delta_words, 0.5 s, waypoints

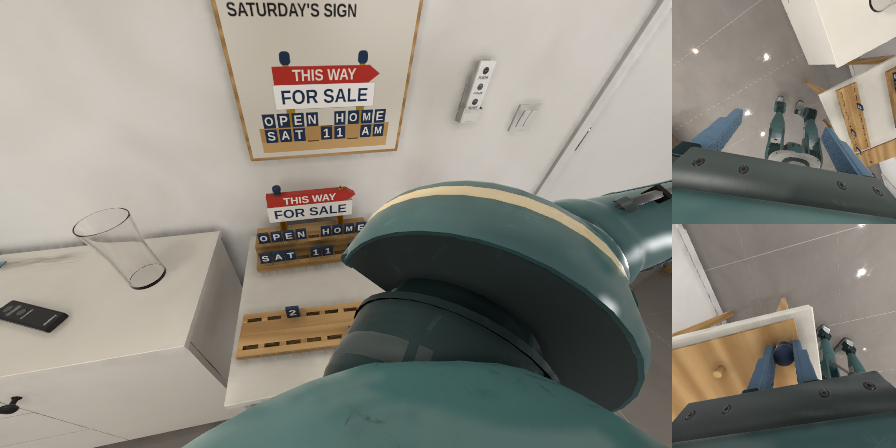R 397 596 287, 0 100 0, 17 0 -99, 24. L -387 108 -36, 0 100 0, 53 0 85, 110. Base. Head -58 40. Camera 617, 0 64 77, 100 0 0

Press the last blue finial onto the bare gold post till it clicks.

R left 12 up 53 away 37 tipaway 0 close 24 L right 0 B500500500 E501500
